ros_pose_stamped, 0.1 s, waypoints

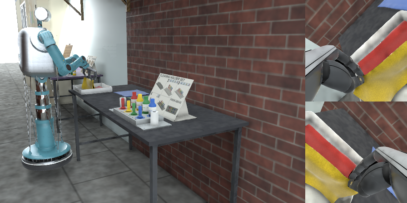R 461 -101 133, 0 0 -100, 100 -1 0, 0, tips 15 41 122, 19 57 125, 5 55 124. L 463 97 133, 0 0 -100, -100 1 0, 0, tips 17 -45 122, 21 -58 125, 5 -53 123. Base. Camera -402 -2771 532, 49 84 -22, 87 -50 0
right_pose: {position: {x: 0.4613, y: -0.1012, z: 0.1326}, orientation: {x: -0.709, y: -0.705, z: 0.000, w: 0.001}}
right_gripper: {position: 0.0003}
right_thumb: {thumb_x: 0.0153, thumb_y: 0.0405, thumb_z: 0.1224}
right_index: {index_x: 0.0192, index_y: 0.0566, index_z: 0.1250}
right_middle: {middle_x: 0.0047, middle_y: 0.0552, middle_z: 0.1237}
left_pose: {position: {x: 0.4627, y: 0.0970, z: 0.1332}, orientation: {x: 0.703, y: -0.711, z: 0.000, w: 0.001}}
left_gripper: {position: 0.0000}
left_thumb: {thumb_x: 0.0172, thumb_y: -0.0445, thumb_z: 0.1220}
left_index: {index_x: 0.0215, index_y: -0.0581, index_z: 0.1254}
left_middle: {middle_x: 0.0047, middle_y: -0.0529, middle_z: 0.1228}
base: {forward: 0.0000, left: 0.0000, turn_left: 0.000}

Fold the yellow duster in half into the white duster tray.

right_pose: {position: {x: 0.4840, y: -0.1017, z: 0.1118}, orientation: {x: -0.712, y: -0.702, z: 0.003, w: -0.002}}
right_gripper: {position: 0.0000}
right_thumb: {thumb_x: 0.0181, thumb_y: 0.0601, thumb_z: 0.1137}
right_index: {index_x: 0.0197, index_y: 0.0404, index_z: 0.1183}
right_middle: {middle_x: 0.0044, middle_y: 0.0516, middle_z: 0.1218}
left_pose: {position: {x: 0.4851, y: 0.0972, z: 0.1123}, orientation: {x: 0.702, y: -0.712, z: -0.003, w: 0.001}}
left_thumb: {thumb_x: 0.0179, thumb_y: -0.0608, thumb_z: 0.1143}
left_index: {index_x: 0.0205, index_y: -0.0412, index_z: 0.1183}
left_middle: {middle_x: 0.0044, middle_y: -0.0502, middle_z: 0.1211}
base: {forward: 0.0006, left: 0.0009, turn_left: -0.001}
